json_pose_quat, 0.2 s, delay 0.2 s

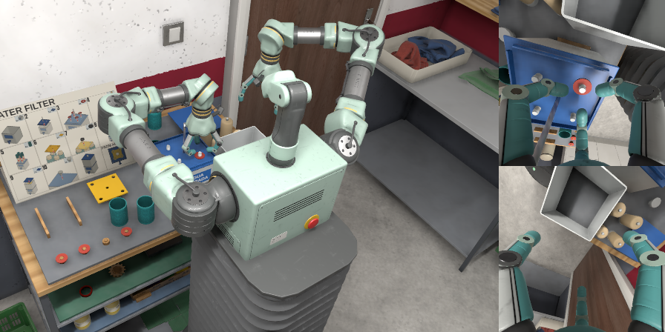R 450 -288 1112, 0 0 -100, 100 1 0, 134, tips 0 -75 146, 65 37 147, -65 37 147. L 437 -38 996, 0 0 -100, -71 -71 0, 44, tips 0 30 132, 26 -15 132, -25 -15 132. Base. Camera -574 601 2065, 56 -47 -68, -56 -82 11
{"right": {"position": [0.450, -0.288, 1.112], "rotation": [0.000, 0.703, 0.712, 0.002], "gripper": 0.134, "thumb": [0.000, -0.075, 0.146], "index": [0.065, 0.037, 0.147], "middle": [-0.065, 0.037, 0.147]}, "left": {"position": [0.437, -0.038, 0.996], "rotation": [0.000, -0.924, 0.382, 0.002], "gripper": 0.044, "thumb": [0.000, 0.030, 0.132], "index": [0.026, -0.015, 0.132], "middle": [-0.025, -0.015, 0.132]}, "base": [0.000, 0.000, 0.000]}

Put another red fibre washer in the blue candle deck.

{"right": {"position": [0.449, -0.288, 1.112], "thumb": [0.000, -0.075, 0.147]}, "left": {"position": [0.435, -0.030, 1.096], "rotation": [0.001, -0.921, 0.390, 0.002]}}
